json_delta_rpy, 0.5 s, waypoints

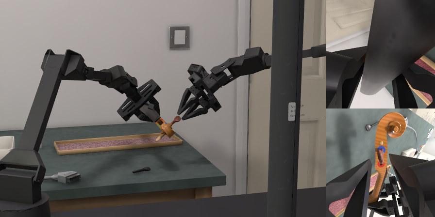R 413 14 158, 4 76 -65, -46 59 66, 27. L 592 60 118, 45 -60 -66, 4 75 -66, 27. Camera -1058 425 461, 96 -23 -18, -24 -97 -1

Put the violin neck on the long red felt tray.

{"right": {"position": {"x": -1.5, "y": 11.8, "z": -9.3}, "rotation": {"roll": 0.2, "pitch": -0.5, "yaw": 1.7}}, "left": {"position": {"x": 0.2, "y": 0.0, "z": -0.1}, "rotation": {"roll": 0.1, "pitch": -0.2, "yaw": -0.1}, "grip": 0.26}}
